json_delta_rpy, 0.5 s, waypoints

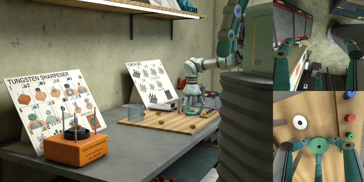R 48 -743 26, 0 0 -100, -7 100 0, 52, tips 0 -33 146, 29 17 146, -30 17 146. L 346 357 387, 0 0 -100, 0 -100 0, 142, tips 0 82 147, 71 -41 147, -71 -41 147. Base. Camera 604 796 397, -17 -97 -16, -99 17 0

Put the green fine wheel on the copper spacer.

{"right": {"position": {"x": 0.4, "y": -0.7, "z": 18.0}, "rotation": {"roll": -0.1, "pitch": 0.0, "yaw": 0.0}, "grip": 0.25, "thumb": {"thumb_x": 0.0, "thumb_y": 12.9, "thumb_z": -3.7}, "index": {"index_x": -17.2, "index_y": -9.4, "index_z": -5.8}, "middle": {"middle_x": 17.2, "middle_y": -9.4, "middle_z": -5.8}}, "left": {"position": {"x": -0.2, "y": 0.1, "z": 0.1}, "rotation": {"roll": 0.0, "pitch": -0.1, "yaw": 0.0}}, "base": {"forward": 0.1, "left": 0.6, "turn_left": 0.1}}
